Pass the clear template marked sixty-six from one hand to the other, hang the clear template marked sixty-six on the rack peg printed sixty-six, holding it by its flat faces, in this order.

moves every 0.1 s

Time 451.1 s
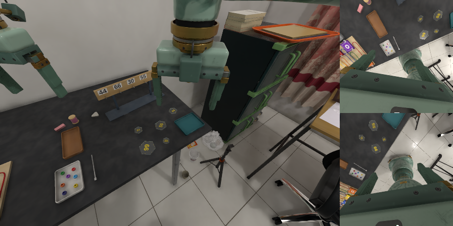C546 R508554305500600500599500488110e578505285 L422551312499600500599501489110e385491250

hold
L499500499
L495500499501499500500
R500499499 L489501499501497499500
L481503498502496498500
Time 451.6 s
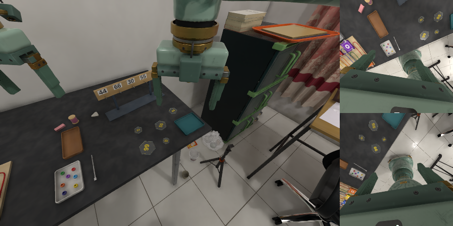C546 R508554305500600500599500488110e578505285 L420551312500600501600500490110e383492249

L475505497502494497500
L471509495502493496500
L470514495502494495500
L471520495502494495500
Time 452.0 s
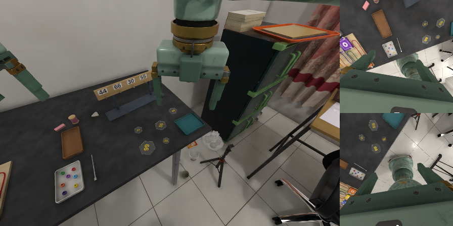C546 R508554305500600500599500488110e578505285 L408555310506600505600494499110e374502242

L475526495501495494500e478538487
L482532496501497493500e479545492
L491537500500500493500e481549499
L501539504500503494500e486549508
